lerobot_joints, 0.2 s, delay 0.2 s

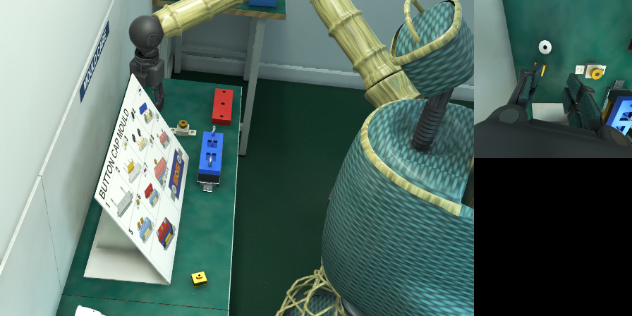R joints 122 26 60 94 -61 -76 -40, 765 -46 87, -2 -1 -100, -99 -12 2, 47. Torso joints 434. Camera 86 1070 1099, 25 -70 -67, -90 -42 10
{"j1.pos": 122.2, "j2.pos": 25.9, "j3.pos": 60.2, "j4.pos": 94.4, "j5.pos": -60.9, "j6.pos": -76.2, "j7.pos": -40.1, "grip.pos": 42, "t1.pos": 433.9}

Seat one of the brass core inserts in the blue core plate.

{"j1.pos": 119.8, "j2.pos": 23.6, "j3.pos": 59.5, "j4.pos": 89.9, "j5.pos": -61.4, "j6.pos": -74.7, "j7.pos": -41.7, "grip.pos": 42, "t1.pos": 434.2}
